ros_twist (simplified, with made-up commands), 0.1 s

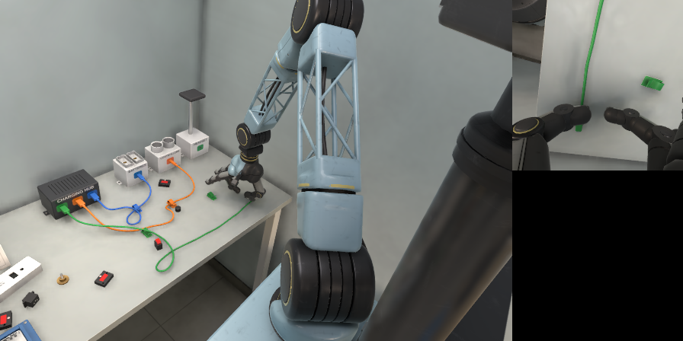R 533 -412 46, 11 -9 -99, 98 18 9, 18, tips 0 -21 157, 30 124 157, 0 19 160, -30 125 157. Base. Camera -38 425 879, 43 -69 -58, -79 -60 12

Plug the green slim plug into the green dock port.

twist: {linear: {x: -0.063, y: -0.114, z: -0.023}, angular: {x: 0.29, y: 0.27, z: -0.38}}
gripper: {position: 0.017}
thumb: {thumb_x: 0.000, thumb_y: 0.000, thumb_z: 0.000}
index: {index_x: 0.000, index_y: 0.000, index_z: 0.000}
middle: {middle_x: 0.000, middle_y: 0.000, middle_z: 0.000}
ring: {ring_x: 0.000, ring_y: 0.000, ring_z: 0.000}
cmd_vel: {linear: {x: 0.000, y: 0.000}, angular: {z: 0.00}}
